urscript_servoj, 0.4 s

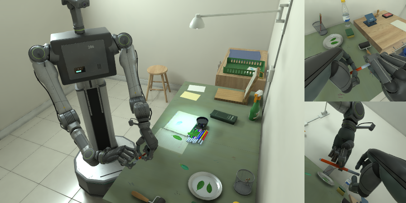R joints 34 -8 53 108 -43 -117, 777 111 897, 59 69 -42, 16 41 90, 13, tips 21 34 128, 21 76 129, 8 52 83, -12 49 74, -26 47 67. L joints 34 2 90 3 -94 57, 734 142 876, 1 -49 -87, -78 -55 30, 0, tips 20 -47 127, 22 -66 130, 8 -54 75, -12 -51 67, -26 -50 61. Torso joints 767. Camera 1549 -54 1738, -80 27 -53, 35 94 -5
servoj([0.6018, -0.1447, 0.9260, 1.8887, -0.7472, -2.0481]) # right
rq_move(227) # right
set_thumb([0.021, 0.034, 0.128]) # right
set_index([0.021, 0.076, 0.129]) # right
set_middle([0.008, 0.052, 0.083]) # right
set_ring([-0.012, 0.049, 0.074]) # right
set_little([-0.026, 0.047, 0.067]) # right
servoj([0.5931, 0.0286, 1.5775, 0.0499, -1.6326, 1.0017]) # left
rq_move(255) # left
set_thumb([0.020, -0.047, 0.127]) # left
set_index([0.022, -0.066, 0.130]) # left
set_middle([0.008, -0.054, 0.075]) # left
set_ring([-0.012, -0.051, 0.067]) # left
set_little([-0.026, -0.050, 0.061]) # left
set_torso([0.767])

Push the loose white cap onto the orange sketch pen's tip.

servoj([0.5660, -0.1207, 1.1140, 1.5814, -0.8238, -1.7093]) # right
rq_move(232) # right
set_thumb([0.020, 0.035, 0.128]) # right
set_middle([0.008, 0.052, 0.088]) # right
set_ring([-0.012, 0.049, 0.077]) # right
set_little([-0.025, 0.047, 0.070]) # right
servoj([0.4599, 0.0850, 1.7244, 0.1043, -1.6205, 0.8220]) # left
set_thumb([0.024, -0.068, 0.113]) # left
set_index([0.027, -0.043, 0.114]) # left
set_middle([0.008, -0.054, 0.076]) # left
set_ring([-0.012, -0.051, 0.068]) # left
